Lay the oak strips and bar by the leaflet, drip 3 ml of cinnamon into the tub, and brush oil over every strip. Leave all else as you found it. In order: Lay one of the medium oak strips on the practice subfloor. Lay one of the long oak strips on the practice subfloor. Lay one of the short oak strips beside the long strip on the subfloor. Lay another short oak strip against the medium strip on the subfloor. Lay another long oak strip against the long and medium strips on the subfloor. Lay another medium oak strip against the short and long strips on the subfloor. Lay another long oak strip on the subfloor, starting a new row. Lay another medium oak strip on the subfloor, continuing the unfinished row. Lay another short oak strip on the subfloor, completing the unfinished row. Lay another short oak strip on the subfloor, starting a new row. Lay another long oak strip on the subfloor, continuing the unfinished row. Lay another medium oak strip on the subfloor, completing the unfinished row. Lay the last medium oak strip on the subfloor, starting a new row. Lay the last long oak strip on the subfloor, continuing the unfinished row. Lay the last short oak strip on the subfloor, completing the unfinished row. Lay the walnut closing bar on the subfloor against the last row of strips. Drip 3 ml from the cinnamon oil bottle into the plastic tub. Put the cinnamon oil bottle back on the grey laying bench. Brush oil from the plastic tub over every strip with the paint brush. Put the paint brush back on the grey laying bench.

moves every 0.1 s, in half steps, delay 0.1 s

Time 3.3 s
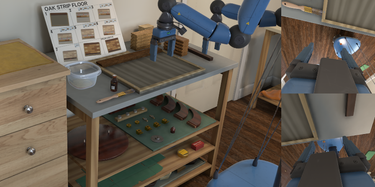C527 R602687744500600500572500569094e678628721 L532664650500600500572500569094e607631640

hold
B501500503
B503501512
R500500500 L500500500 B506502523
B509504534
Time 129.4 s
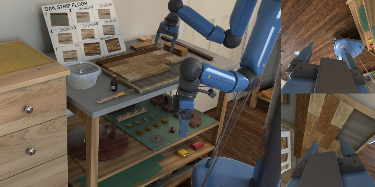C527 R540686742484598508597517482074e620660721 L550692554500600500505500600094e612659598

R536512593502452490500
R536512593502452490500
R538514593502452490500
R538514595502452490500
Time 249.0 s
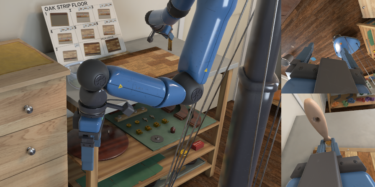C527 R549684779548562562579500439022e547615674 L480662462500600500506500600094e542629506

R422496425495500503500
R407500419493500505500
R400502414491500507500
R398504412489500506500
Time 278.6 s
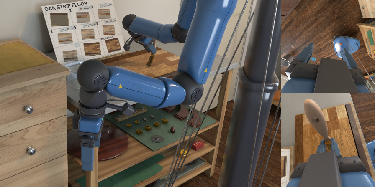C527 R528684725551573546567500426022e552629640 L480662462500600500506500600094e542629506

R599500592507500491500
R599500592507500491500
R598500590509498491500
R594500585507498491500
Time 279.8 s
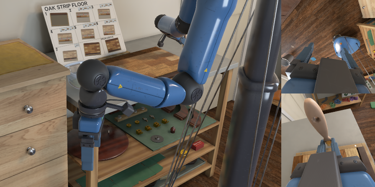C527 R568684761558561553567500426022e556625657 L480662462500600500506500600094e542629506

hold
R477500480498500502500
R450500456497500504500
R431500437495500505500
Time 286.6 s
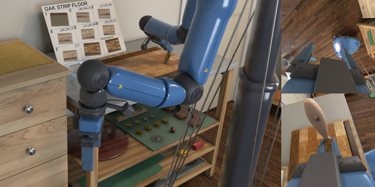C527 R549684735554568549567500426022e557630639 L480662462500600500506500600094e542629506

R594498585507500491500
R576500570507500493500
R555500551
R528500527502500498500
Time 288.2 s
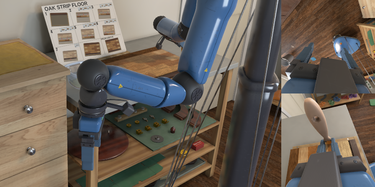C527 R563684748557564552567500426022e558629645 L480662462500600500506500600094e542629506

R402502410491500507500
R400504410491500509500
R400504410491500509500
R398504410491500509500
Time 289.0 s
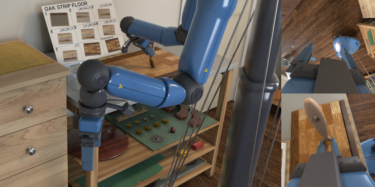C527 R520684708549574545567500426022e554630634 L480662462500600500506500600094e542629506

R398502410491500509500
R402502414491500509500
R409502421491502509500
R427504434493502507500
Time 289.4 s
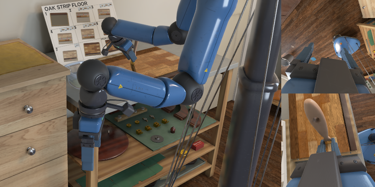C527 R498684689544580541568500427022e546629634 L480662462500600500506500600094e542629506

R446498453495500507500
R471474477500500510500
R490444498506500513500
R493414505509498518500
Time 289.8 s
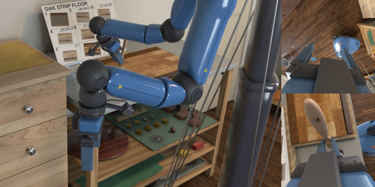C527 R486682678540583539567503426022e540627633 L480662462500600500506500600094e542629506

R481402505509496520500
R440428497500492512500
R395464488489486504500
R371488482480484499500
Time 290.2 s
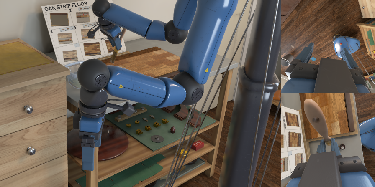C527 R480664678527586543569514429022e540627632 L481662462500600500506500600094e542629506

R369506482478482497500
R391536485480484497500
R421564488486488500500
R461586492492494501500
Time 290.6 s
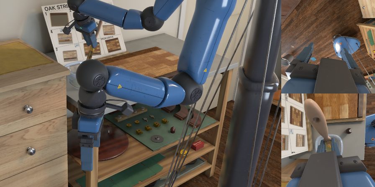C527 R453666674525591534577502437022e516616637 L480662462500600500506500600094e542629506

R488598496
R500590500
R502570500
R500538500
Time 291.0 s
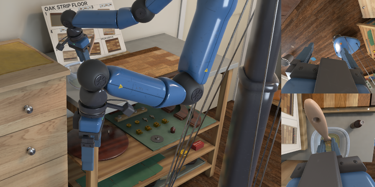C527 R448685673525592531579499439022e508610638 L480662462500600500506500600094e542629506

hold
hold
hold
hold
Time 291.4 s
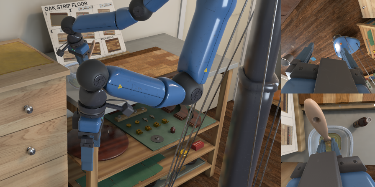C527 R448690673524592531579500439022e507609639 L480662462500600500506500600094e542629506

R502500500
R500486500
R500458500
R500430500
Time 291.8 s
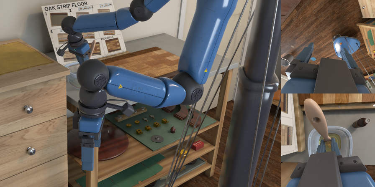C527 R448689673524592531579500439022e508609638 L480662462500600500506500600094e542629506

R502412500
R516406500502502500500
R540412502506504501500
R570436503512508502500
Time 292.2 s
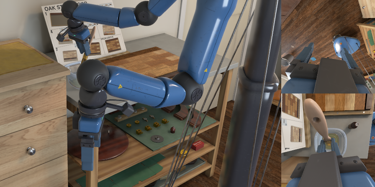C527 R449671673523592532579501439022e513614637 L480662462500600500506500600094e542629506

R598470505518514503500
R616492506519516505500
R623496505521516507500
R617512504518516501500
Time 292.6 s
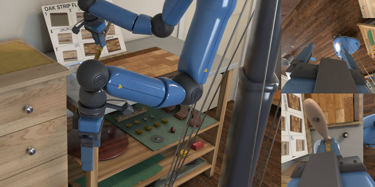C527 R468662674522589540573512433022e532624633 L480662462500600500506500600094e542629506

R603540502511514492500
R571566499502510484500
R533584495491504478500
R507582495487502478500
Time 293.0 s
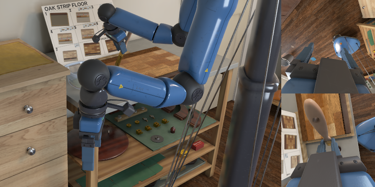C527 R490670674530584545567515427022e549630629 L481662462500600500506500600094e542629506

R499564496490500484500
R511538508493500491500
R536512528499500494500
R557498549503500496500
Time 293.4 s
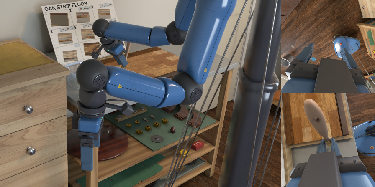C527 R492685675542583538567500426022e544629631 L480662462500600500506500600094e542629506

R572496562505500497500
R582496571507500493500
R591500583509498491500
R596502589507498491500
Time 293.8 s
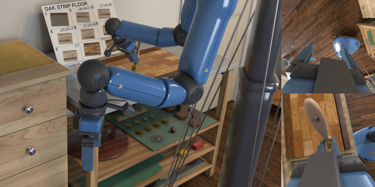C527 R507684688544580540567500426022e553630631 L480662462500600500506500600094e542629506

R600500590507500491500
R602498590509500491500
R603500591509500491500
R602500590509500491500
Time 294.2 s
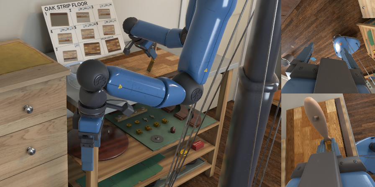C527 R528684708549575544567500426022e560631630 L480662462500600500506500600094e542629506

R600500590509498491500
R599500592509498491500
R599500592507500491500
R599498592507500491500
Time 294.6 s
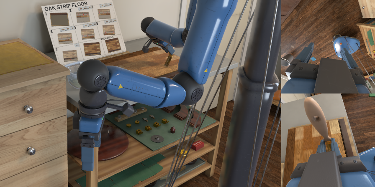C527 R551684728553569549567500426022e561631632 L480662462500600500506500600094e542629506

R598500590509500491500
R585500578507500491500
R566500561505498495500
R541498539505498497500
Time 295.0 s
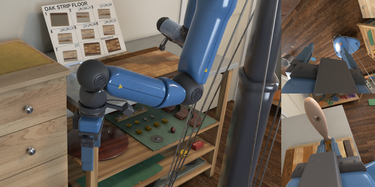C527 R571684747558563552567500426022e560630642 L480662462500600500506500600094e542629506

R516500517
R501498504
hold
hold
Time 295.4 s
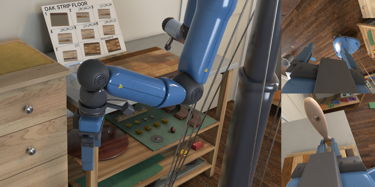C527 R577684752558561554568500426022e561629645 L480662462500600500506500600094e542629506

hold
hold
hold
R496500497
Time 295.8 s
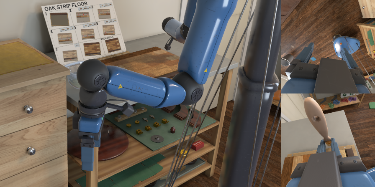C527 R577684752558561554568500426022e561629645 L480662462500600500506500600094e542629506

R477500478498500502500
R454500457497500504500
R432498439495500505500
R418498427493500507500
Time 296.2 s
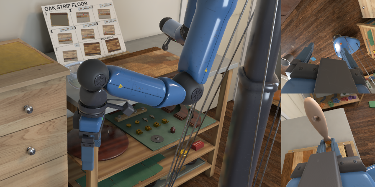C527 R572684747557563553568500426022e560630641 L480662462500600500506500600094e542629506

R409500417493500507500
R402504412493502509500
R400504410493502509500
R400504410491500509500
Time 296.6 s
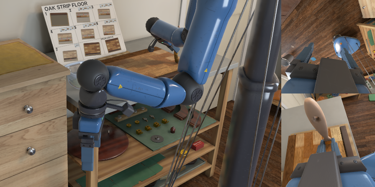C527 R552684729554568550568501426022e561631633 L480662462500600500506500600094e542629506

R398504410491500509500
R399502408491500509500
R399502408490500511500
R398504410490502511500
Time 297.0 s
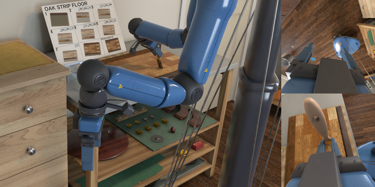C527 R530684709550573547568500427022e560631630 L480662462500600500506500600094e542629506

R397504409491502509500
R397502409491500509500
R402502412491500509500
R411502420491500509500
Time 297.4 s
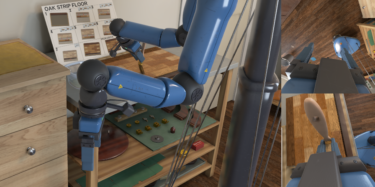C527 R508684689545578542568501426022e553630631 L480662462500600500506500600094e542629506

R427502436491500509500
R446498453495500507500
R471478477500500510500
R492454497506500515500
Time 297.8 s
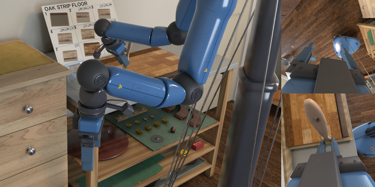C527 R492684674541582539568501427022e544629631 L480662462500600500506500600094e542629506

R499428506511500520500
R491412509513500520500
R454422507505496517500
R415446503497490510500
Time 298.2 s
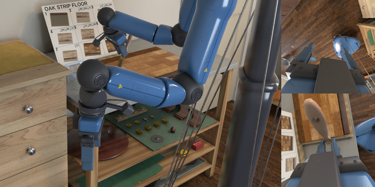C527 R490669674529585544567515427022e549630629 L480662462500600500506500600094e542629506

R391476500488486500500
R381498498481484495500
R379504498479484493500
R387510495481484495500
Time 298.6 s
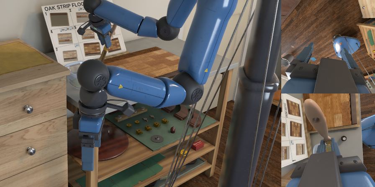C527 R468663674524589540573511433022e531624633 L480662462500600500506500600094e542629506

R418540496484488498500
R450574496490492498500
R476592498
R492594499
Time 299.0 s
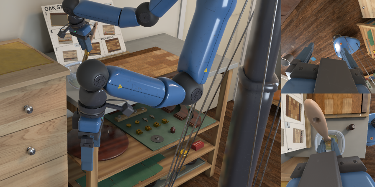C527 R449672673525592532579500439022e512613637 L480662462500600500506500600094e542629506

R500582500
R502562500
R502532500
hold
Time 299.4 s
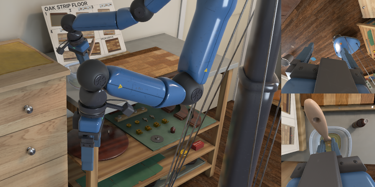C527 R448689673524592532579500439022e507609638 L480662462500600500506500600094e542629506

R500500500
hold
hold
R500468500
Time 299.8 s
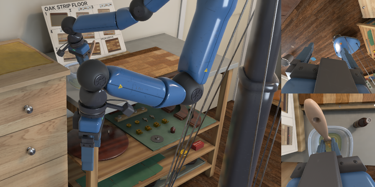C527 R448690673524592531579500439022e507609638 L480662462500600500506500600094e542629506

R500436500
R502414498
R508404499
R535410497504504501500
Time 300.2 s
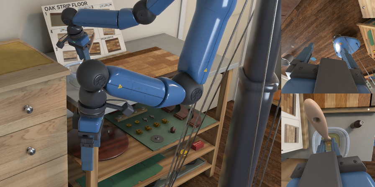C527 R447678673523592531579501439022e511612638 L480662462500600500506500600094e542629506

R567426496510508503500
R598458495515512506500
R618484494519516507500
R627496493521516507500
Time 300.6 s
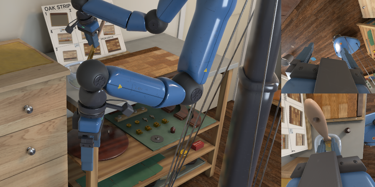C527 R460663672521591536576508436022e525622634 L480662462500600500506500600094e542629506

R625502491521516507500
R617524490514516498500
R601550491506512489500
R560576491497506479500
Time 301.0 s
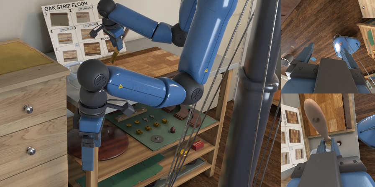C527 R487664671522586546567520429022e551630628 L480662462500600500506500600094e542629506

R522590491488502472500
R503576494486502476500
R504552501490502484500
R524526518495500491500
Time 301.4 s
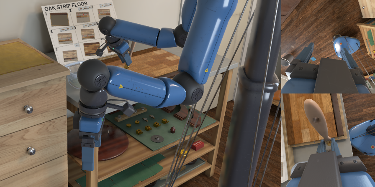C527 R495681669539583540567504426022e551630629 L480662462500600500506500600094e542629506

R549504538501498496500
R567496555505500497500
R575496566507500495500
R585498578507500493500
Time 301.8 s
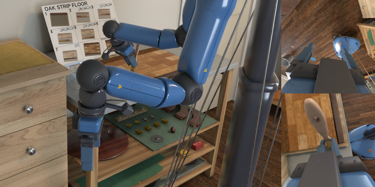C527 R504684677543581539567500426022e555630629 L480662462500600500506500600094e542629506

R594500587507500491500
R600500590510500489500
R602500590510500489500
R602500590509498491500
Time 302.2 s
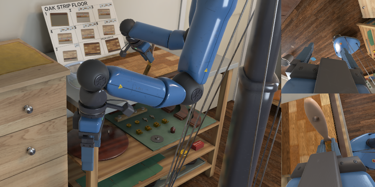C527 R524684695547577543567500426022e563631627 L480662462500600500506500600094e542629506

R601498592509498491500
R602498590509500491500
R600500590507500491500
R599500592507498491500
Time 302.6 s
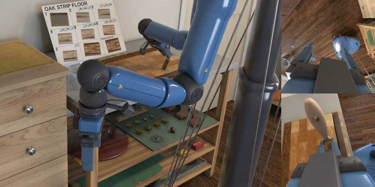C527 R547684716552571547567500426022e565631626 L480662462500600500506500600094e542629506

R599500592509498491500
R598500590509500491500
R594500585507500491500
R576498570507500493500
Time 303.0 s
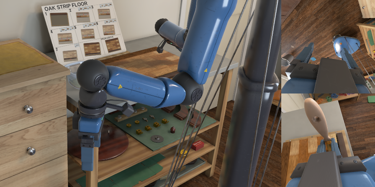C527 R569684736556565551567500426022e563631632 L480662462500600500506500600094e542629506

R555500551505500495500
R528500527
hold
hold
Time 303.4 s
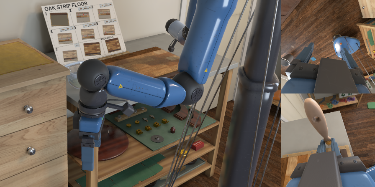C527 R581684747559561553567500426022e562630640 L480662462500600500506500600094e542629506

R498498500
R496498497
R477500480500500502500
R454502459497500504500
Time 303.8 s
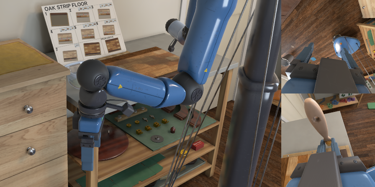C527 R581684747559561553567500426022e562630639 L480662462500600500506500600094e542629506

R432498441495500505500
R418498427493500507500
R409500417493500507500
R402502410493500509500
